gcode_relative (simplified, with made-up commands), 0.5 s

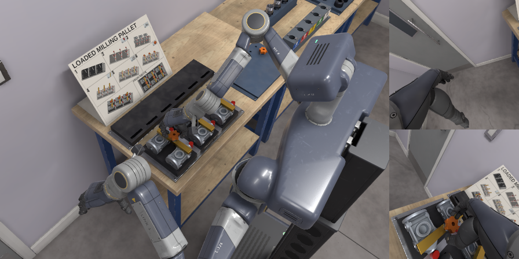R 470 37 102, 0 -1 -100, 92 40 0, 43, tips 15 17 124, 24 76 126, 6 76 125, -10 40 63, -22 40 58. L 403 439 271, -13 7 -99, -93 -35 10, 96, tips 15 12 123, 21 -106 124, 4 -106 125, -13 -107 122, -28 -104 102. Base. Camera -4 662 1215, 31 -50 -81, -83 -56 3

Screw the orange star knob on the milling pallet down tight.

T1 G91 G1 X-0.4 Y0.0 Z-0.1 A-0.2 B0.2 C31.9 S43.2
T1 M100 (ring) 0.0 0.0 1.2
T1 M100 (little) 0.7 -0.4 1.5
T2 G91 G1 X0.0 Y0.5 Z-0.2
